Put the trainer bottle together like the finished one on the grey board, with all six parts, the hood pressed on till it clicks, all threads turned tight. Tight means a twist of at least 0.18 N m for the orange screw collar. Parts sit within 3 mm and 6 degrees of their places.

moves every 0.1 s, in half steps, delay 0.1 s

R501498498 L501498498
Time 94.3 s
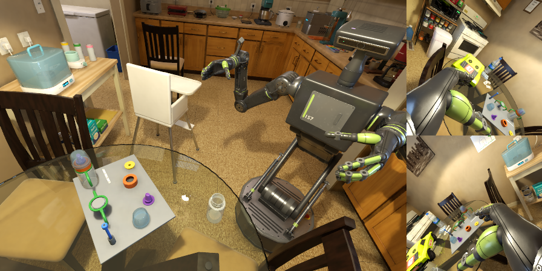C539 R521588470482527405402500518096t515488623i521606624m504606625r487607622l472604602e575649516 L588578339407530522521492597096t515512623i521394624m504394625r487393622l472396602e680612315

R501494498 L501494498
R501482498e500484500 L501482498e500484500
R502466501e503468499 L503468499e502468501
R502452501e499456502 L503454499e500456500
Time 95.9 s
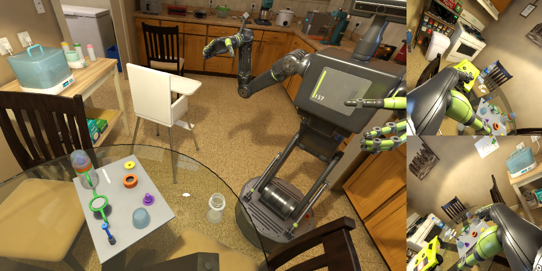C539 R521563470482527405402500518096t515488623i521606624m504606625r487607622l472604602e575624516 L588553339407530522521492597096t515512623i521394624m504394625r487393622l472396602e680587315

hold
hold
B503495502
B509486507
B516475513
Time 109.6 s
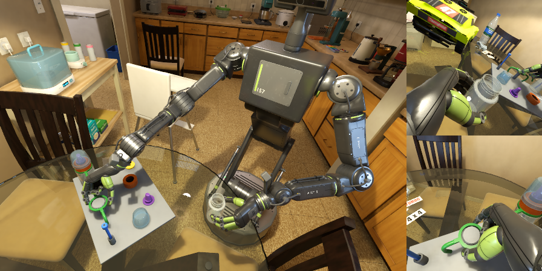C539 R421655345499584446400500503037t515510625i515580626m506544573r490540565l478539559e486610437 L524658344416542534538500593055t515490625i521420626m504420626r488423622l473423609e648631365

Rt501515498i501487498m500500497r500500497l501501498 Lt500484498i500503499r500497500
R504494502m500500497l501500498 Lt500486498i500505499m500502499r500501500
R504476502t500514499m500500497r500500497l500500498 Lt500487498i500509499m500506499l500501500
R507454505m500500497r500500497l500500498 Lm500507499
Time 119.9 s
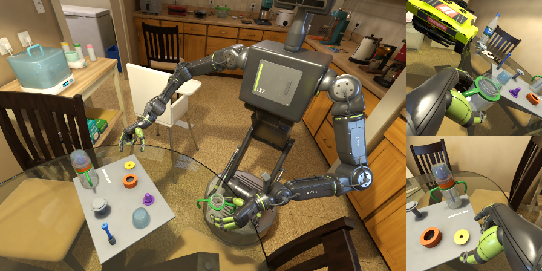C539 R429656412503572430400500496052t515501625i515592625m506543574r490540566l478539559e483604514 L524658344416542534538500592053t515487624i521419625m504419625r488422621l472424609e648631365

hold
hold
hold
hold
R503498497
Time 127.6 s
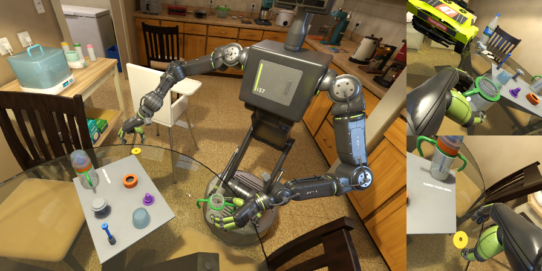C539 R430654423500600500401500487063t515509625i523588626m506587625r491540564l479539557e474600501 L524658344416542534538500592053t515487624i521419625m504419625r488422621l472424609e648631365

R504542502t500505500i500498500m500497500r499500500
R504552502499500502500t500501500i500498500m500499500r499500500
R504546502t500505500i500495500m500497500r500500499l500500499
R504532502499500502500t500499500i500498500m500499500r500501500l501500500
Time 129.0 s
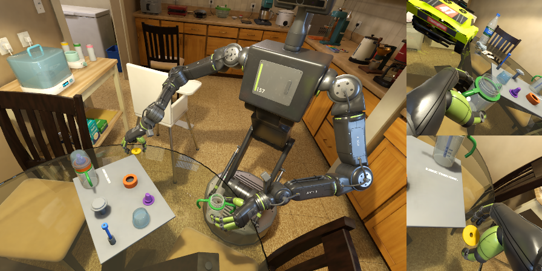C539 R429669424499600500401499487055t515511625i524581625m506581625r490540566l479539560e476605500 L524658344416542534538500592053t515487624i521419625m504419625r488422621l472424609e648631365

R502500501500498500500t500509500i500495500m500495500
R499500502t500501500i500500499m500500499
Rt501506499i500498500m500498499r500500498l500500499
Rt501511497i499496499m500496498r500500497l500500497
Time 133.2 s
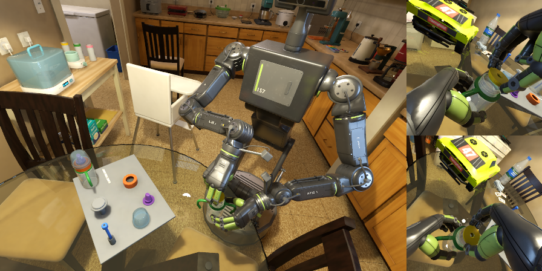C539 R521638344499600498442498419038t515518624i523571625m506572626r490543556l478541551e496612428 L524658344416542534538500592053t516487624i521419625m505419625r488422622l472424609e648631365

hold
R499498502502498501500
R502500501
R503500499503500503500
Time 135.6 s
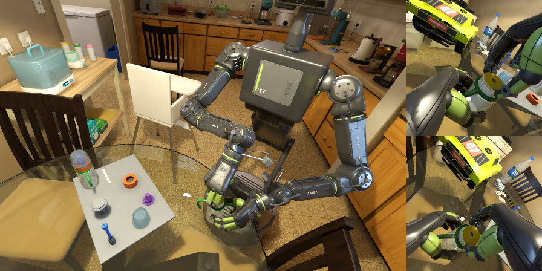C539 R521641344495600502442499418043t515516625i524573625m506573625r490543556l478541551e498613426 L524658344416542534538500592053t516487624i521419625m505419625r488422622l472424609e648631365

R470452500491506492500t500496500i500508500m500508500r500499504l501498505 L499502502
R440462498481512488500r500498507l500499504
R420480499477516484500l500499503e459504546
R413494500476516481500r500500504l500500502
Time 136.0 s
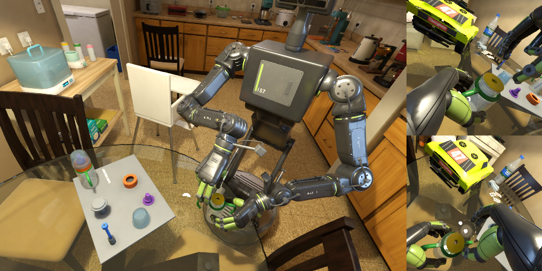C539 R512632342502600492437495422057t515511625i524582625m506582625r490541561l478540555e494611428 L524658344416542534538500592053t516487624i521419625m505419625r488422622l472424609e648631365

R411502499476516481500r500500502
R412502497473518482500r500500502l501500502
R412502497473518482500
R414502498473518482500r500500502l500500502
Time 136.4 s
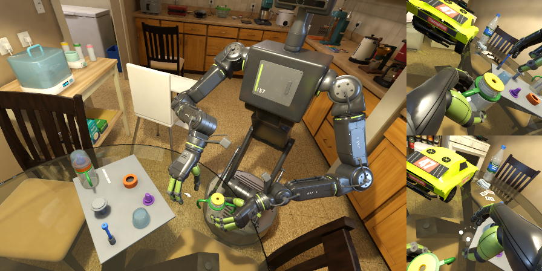C539 R493633341513595472427491433057t515511625i524582625m506582625r490541565l479540557e487614440 L524658344416542534538500592053t516487624i521419625m505419625r488422622l472424609e648631365

R413502500473518482500l500500502
R414502498473518482500e491508537
R412504497474518480500e491504531
R412504497474518480500
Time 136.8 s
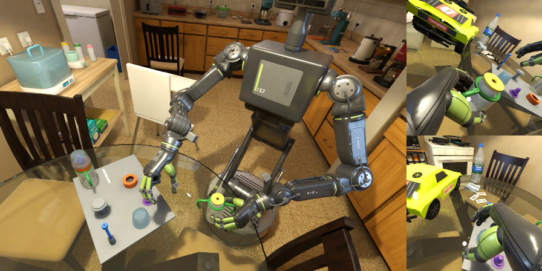C539 R474633339521585452417490445057t515511625i524582625m506582625r490541566l479539559e484617450 L524658344416542534538500593053t516487624i521419625m505419625r488422622l472424609e648631365

R416504499473518482500
R416502499473518482500 L501504503
R416504497475518483500
R415504496475518483500
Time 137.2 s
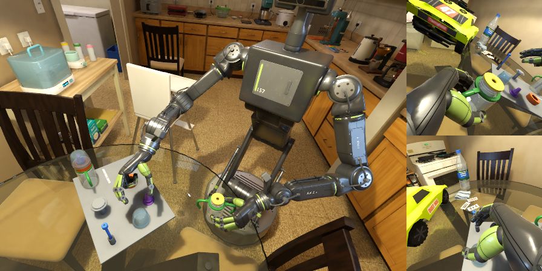C539 R455634338525570433409493459057t515511625i524582625m506582625r490541566l479539559e484618454 L524658344416542534538500593053t516487624i521419625m505419625r488422622l472424609e648631365

R419504496475518483500
R424502496477516484500
R441502496481512488500
R460500498486510492500
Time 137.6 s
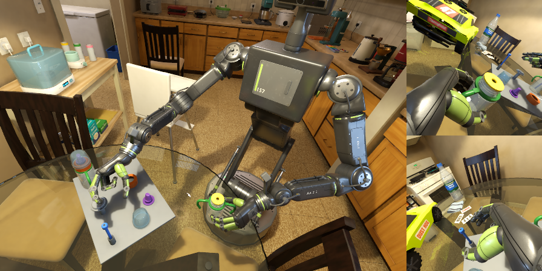C539 R437634337524553419404499471057t515511625i524582625m506582625r490541566l479539559e484617451 L524658344416542534538500593053t516487624i521419625m505419625r488422622l472424609e648631365

R480498500
R496498500498502499500
hold
hold
hold
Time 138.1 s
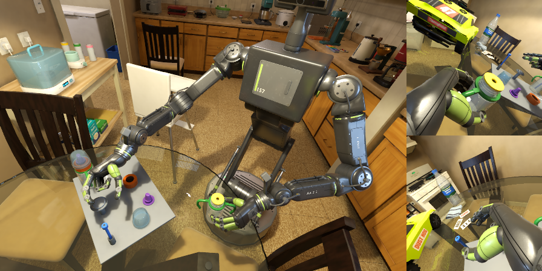C539 R433635336523549416403500474057t515511625i524582625m506582625r490541566l479539559e484616450 L524658344416542534538500593053t516487624i521419625m505419625r488422622l472424609e648631365

hold
hold
R504498500
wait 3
Ri499501501m500499500
Rt500495500i498507501m500490497
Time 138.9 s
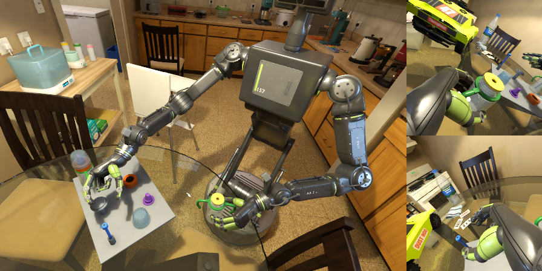C539 R434635336523549416403500474057t515511625i524582625m506582625r490541566l479539559e484616450 L524658344416542534538500593053t516487624i521419625m505419625r488422622l472424609e648631365

Rt500487500i495515500m499471481
Rt500480499i494520498m500465462
Rt500482498i494516497m501473458
Ri496509498
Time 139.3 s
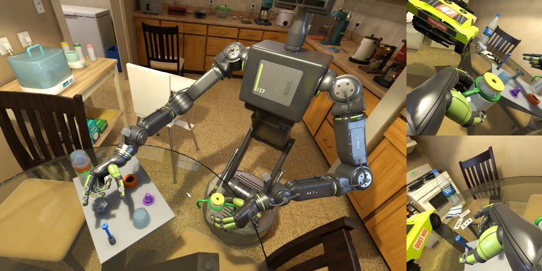C539 R434635336523549416403500474065t515495625i518600625m505549597r490541566l479539559e484616450 L524658344416542534538500593053t516487624i521419625m505419625r488422622l472424609e648631365

hold
Rm500500494
hold
R502500494t500517502i499488502
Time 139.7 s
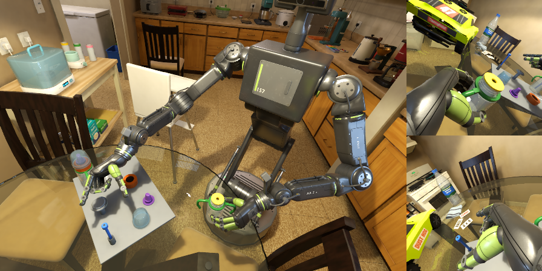C539 R434635336523549416403500474071t515488623i516606624m506543576r490541566l479539559e484616450 L524658344416542534538500593053t516487624i521419625m505419625r488422622l472424609e648631365

R505506487m500500499
R508510477t500515501i500487501
R508514471t500510500i500489500
R510514467t500510500i500489500 Li499514498m499508499r501503500
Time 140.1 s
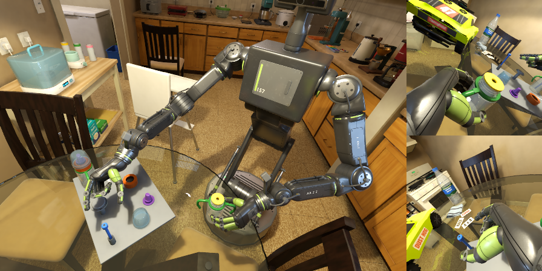C539 R435637332523549416404500474047t515505625i515592626m506543575r490541566l479539559e485616447 L524658344416542534538500593053t516487624i521419625m505419625r488422622l472424609e648631365

R510518467t500512500i500489500
R508516466t500510500i500489500
R507516468t500509500i500489500
R508512471t500508500i500489500
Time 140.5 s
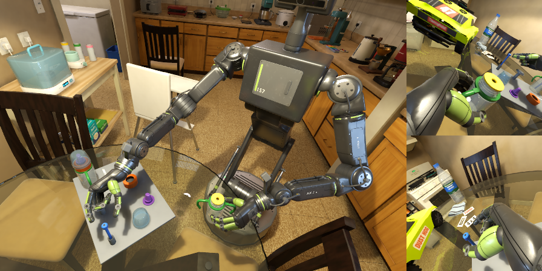C539 R437641325523549416404500474028t515518625i515578626m506543575r490541566l479539559e488613438 L524658344416542534538501592053t516487624i521419625m504419625r488422622l472424609e648631365

R507510479t500502499i500495499m500500499r500500499
R505506487t500502500i500496500m500501500r500499500
Rt500503499i500495499m500500499
Rt501508499i501491499m500500498r500500498l500500498
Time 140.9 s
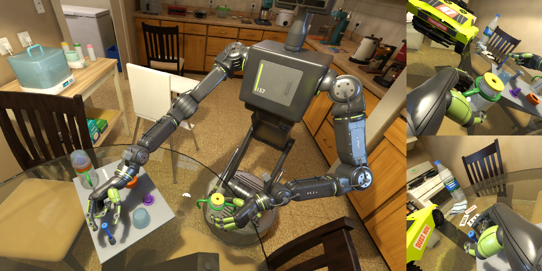C539 R438643320523549416404500474020t515522625i515570625m506544574r490540566l479539559e490609432 L524658344416542534538501592053t516487624i521419625m504419625r488422622l472424609e648631366

Rt500502500i500498500m500500501r500500499l500499500
R501498503i500503500m500500501r500501500
Rr500500501
hold
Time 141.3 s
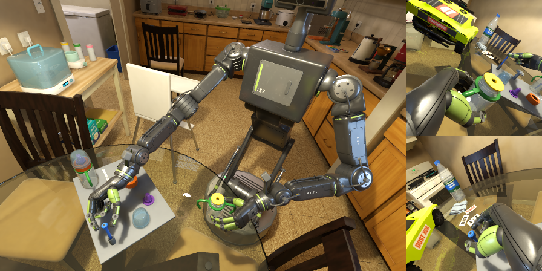C539 R438643320523549416403500474015t515526624i516567625m506543574r490540565l478539559e490609431 L524658344416542534538501593053t516487624i521419625m504419625r488422622l472424609e648631366

hold
hold
R501496503
hold
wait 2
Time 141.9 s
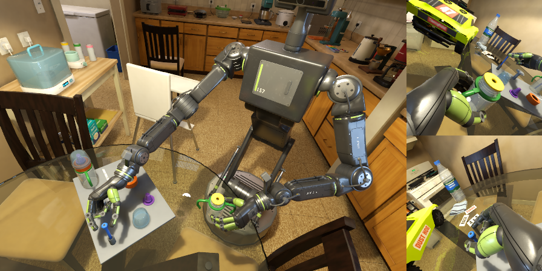C539 R438643320523549416403500474016t515525625i516569625m506543574r490540566l478538559e490609431 L524658344416542534538501593053t516487624i521419625m504419625r488422622l472424609e648631366

R501498503t500506500i500497501
R501500503498498499500
Rt500506500i500496500
Rt500505500i500494500
Rt500505500i500494500
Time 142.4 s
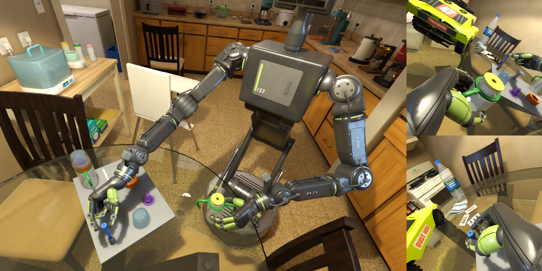C539 R438643320524548416404500473009t515531625i516566626m506543574r490540566l478538559e490609431 L524658344416542534538501593053t516487624i521419625m504419625r488422622l472424609e648631366

R501496503t500505500i500495500
Rt500505500i501493500
Rt500505498i501493498l501501500
Rt501511496i502488496m500500497r500500497l501501498
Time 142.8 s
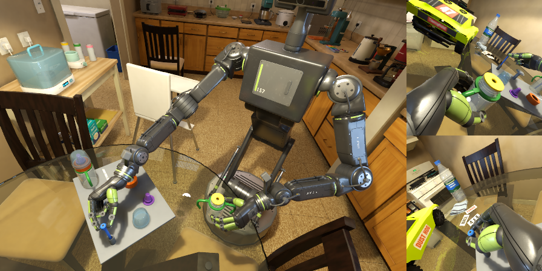C539 R437643321524548416404500473004t515534625i516562627m506543574r490540566l478538559e489609431 L524658344416542534538501593053t516487624i521419625m504419625r488422622l472424609e648631366

Rt501517493i502484493
R501494503i502485494m500500497r500500497l501500497
R504472502t501517494i502484494m500500497r500500497
R506446502500502500500m500500497r500500497l500500498
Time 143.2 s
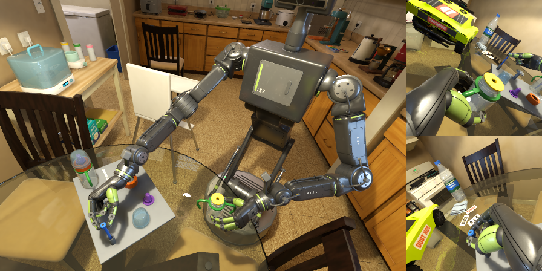C539 R437642321524548416404500473002t515535624i516560625m506544571r490540563l479539557e489609432 L524658344416542534538501592053t516487624i521419625m504419625r488422622l472424609e648631366

R517428507500500500500m500500497r500500497l500500498e487510525
R531420513500496500500e485512535
R559428521500492500500t502516495m500500497r500500497l500501498e491524542
R584444527500488500500e498532545
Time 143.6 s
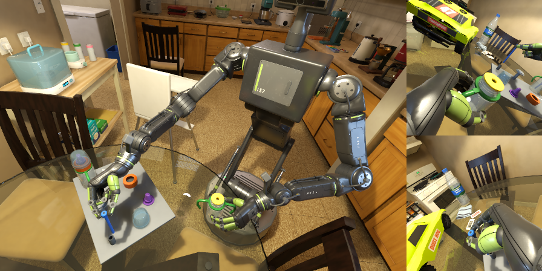C539 R442627322525548416404500472002t515535624i516560625m506544568r490540560l479539554e487611437 L524658344416542534538501592053t516487624i521419625m504419625r488422622l472424609e648631366

R596456530500486500500m500500497r500501498l500501498e504532543
R599460529500484500500e504526536
R601462528500484500500t502517494m500500497r499501499l500501498e505522530 Lt498474495r500503500
R600462530500484500500
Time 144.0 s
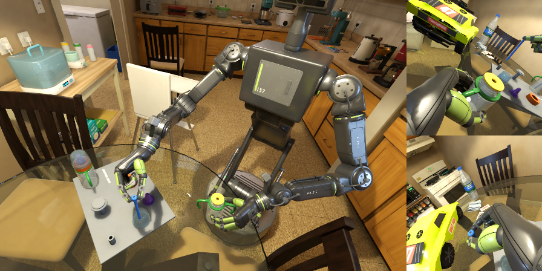C539 R463617328532549419407500463002t515535624i516560625m507544565r490541558l479541552e488618447 L524658344416542534538501592053t516487624i521419625m504419625r488422622l472424609e648631366

R600462530500484500500
R600464530500484500500m500501499r500501499
R603468529501482498500
R605474529501482498500
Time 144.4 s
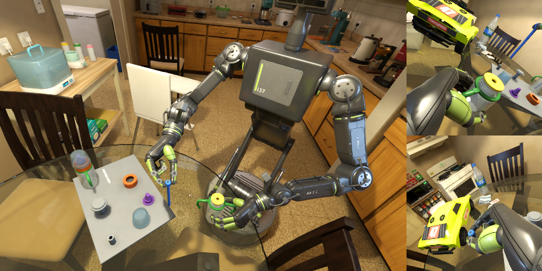C539 R485609335540549422411499454002t515535624i516560625m507544563r490542557l478541551e489622451 L524658344416542534538501592053t516487624i521419625m504419625r488422622l472424609e648631365

R605484529500484500500e512514507
R605494529500484500500e516518509
R602502530498484499500e523522508
R592510528499486497500e525522508
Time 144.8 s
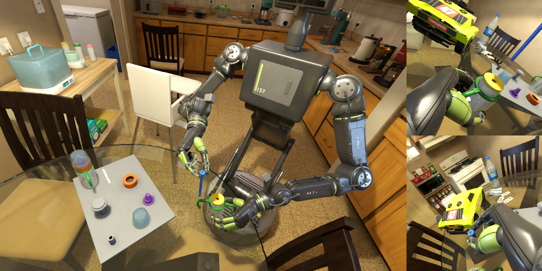C539 R508607342549549427417500444003t515535624i516560625m507545562r490542556l478541551e493626453 L524658344416542534538501592053t516487624i521419625m504419625r488422622l472424609e648631365

R564522519501490498500
R531530509500494500500
R511522505
hold
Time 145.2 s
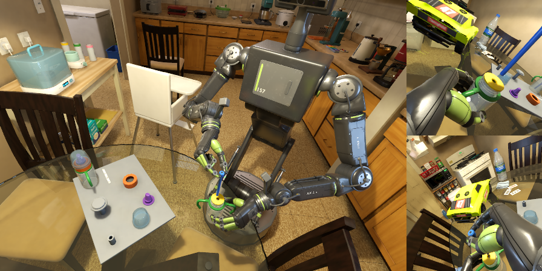C539 R520612345553548430421500439003t515535624i516560625m507545562r490542556l478541551e497631456 L524658344416542534538501592053t516487624i521419625m504419625r488422622l472424609e648631365

hold
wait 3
R500500500
hold
R499498502
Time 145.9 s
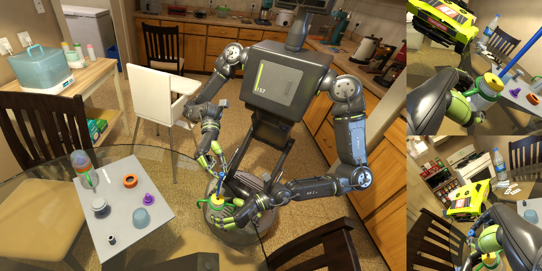C539 R519613345553548431421500439003t515535624i516560625m507545562r490542556l478541551e498631456 L524658344416542534538501592053t516487624i521419625m504419625r488422622l472424609e648631365

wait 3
R501502503
R501506503498500499500
R501506503496500498500
R501506503497500497500
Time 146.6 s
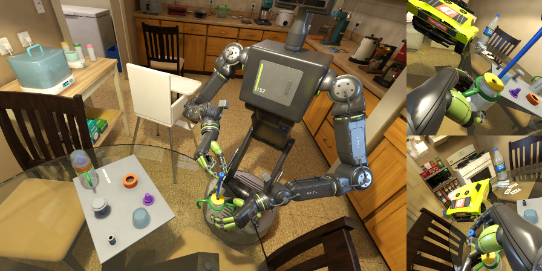C539 R519613345554548430421500439003t515535624i516560625m507545562r490542556l478541551e498631457 L524658344416542534538501592053t516487624i521419625m504419625r488422622l472424609e648631365

R501508503497500497500
R501508503
R499508502
R499508502
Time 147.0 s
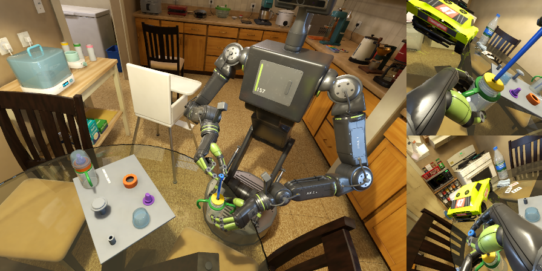C539 R519615345554545429421500439003t515535624i516560625m507545562r490542556l478541551e499633459 L524658344416542534538501592053t516487624i521419625m504419625r488422622l472424609e648631365

R501508503
R501506503
R501502503
hold
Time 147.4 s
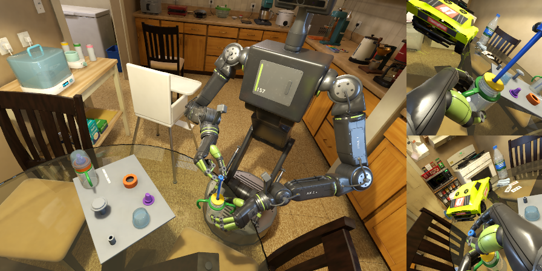C539 R519617345554545429421500439003t515535624i516560625m507545562r490542556l478541551e500633460 L524658344416542534538501592053t516487624i521419625m504419625r488422622l472424609e648631365

hold
R502520501
R502542501
R499558502
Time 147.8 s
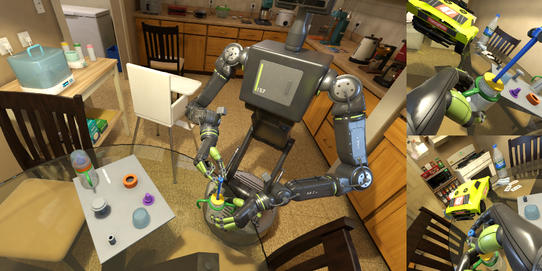C539 R520621345555545430421500439003t515535624i516560625m507545562r490542556l478541551e500634461 L524658344416542534538501592053t516487624i521419625m504419625r488422622l472424609e648631365

R499564502
R501566503e516512524
R502562501e514510519
R499546502e512508514
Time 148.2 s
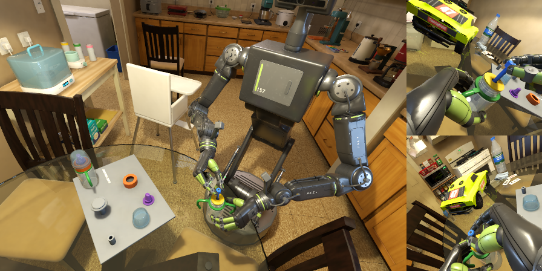C539 R520635345555545430421500439003t515535624i516560625m507545562r490542556l478541551e504637466 L524658344416542534538501592053t516487624i521419625m504419625r488422622l472424609e648631365

R499530502e509506508
R499514502e505502504
Re502500501
R499500502
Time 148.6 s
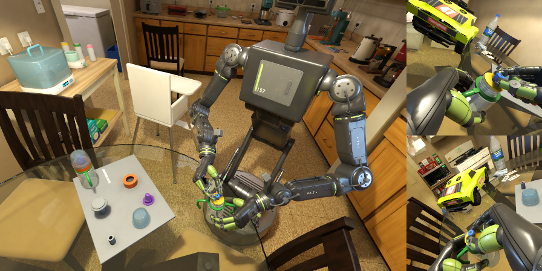C539 R520641345555545430421500439003t516535624i516560625m507545562r490542556l478541551e506638468 L524658344416542534538501592053t516487624i521419625m504419625r488422622l472424609e648631365

hold
Rt502513496i502488497r500501499
R499496502t501504499i501496499r500501500
Rt500499500i500501500r500499500 Lt497474495i500514499m501508499r500504499
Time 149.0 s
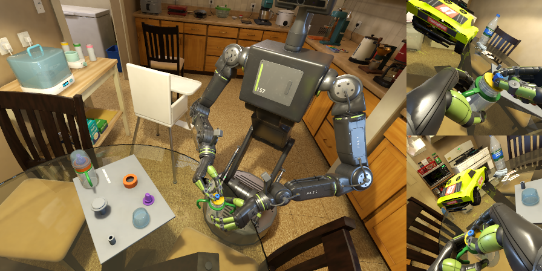C539 R520641345554546430421500439003t516535624i515560626m507545562r490542556l478541551e506638468 L524658344416542534538501592053t516487624i521419625m504419625r488422622l472424609e648631365

Rt499497500i499503500r500499500
R498494504t499495500i499505500
R488488517t499482499i499517499m500499505r500500503l500500503
R475482533500502500500t500481500i500517500m500499504r500499504l500499503
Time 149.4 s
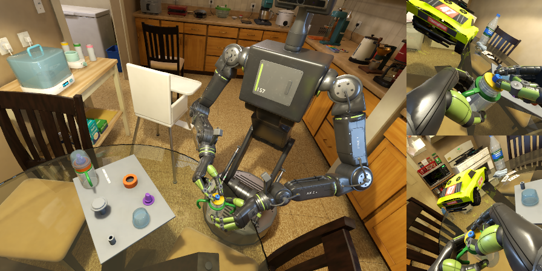C539 R519640346554545430421500439009t515530625i515565626m507545562r490541556l478541551e506638468 L524658344416542534538500593053t516487624i522419626m505419625r488422621l472424609e648631365

R453486543502506501500t500486500m500499508r500499507l501498506
R433494545504508502500m500499507l500499504e463478545
R422508541506512502500i500501500m499500506r500500504l500500503e464478543
R413520535507516503500m499500504r500500502l500500502
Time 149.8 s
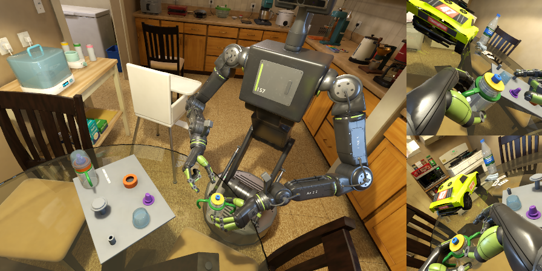C539 R507639355550547428418500443033t515514625i515580626m507543571r490540563l478540557e500635477 L524658344416542534538500593053t516487624i522419626m505419626r488422621l472424609e648631365

R412526532509518504500r500500502
R412524532507518503500m500500501r500500502
R412526532507518503500l501500501
R413526530508518506500
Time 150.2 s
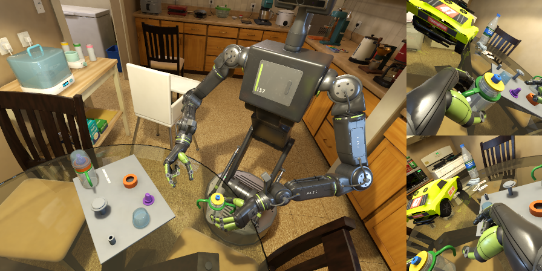C539 R487644362539553425411501455033t515514625i515580626m506543574r490540566l478540558e495632484 L524658344416542534538500593053t516487624i522419626m505419626r488422621l472424609e648631365

R413526530508520506500e486486518
R413526530507518503500e487486516
R415524531507518503500e489488511
R424522526507516503500
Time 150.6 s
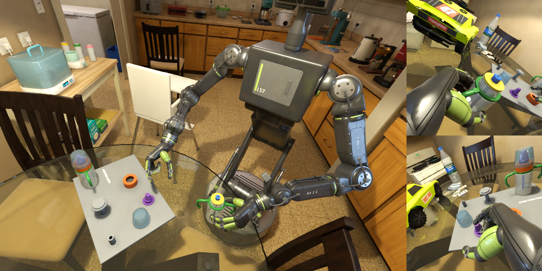C539 R467650369527558423406501467033t515514625i515580626m506543574r490540566l479540559e492629488 L524658344416542534538500593053t516487624i522419626m505419626r488422621l472424609e648631365

R439516522505514504500
R459510515503510503500
R482506507 L501502503
R495500502502502501500
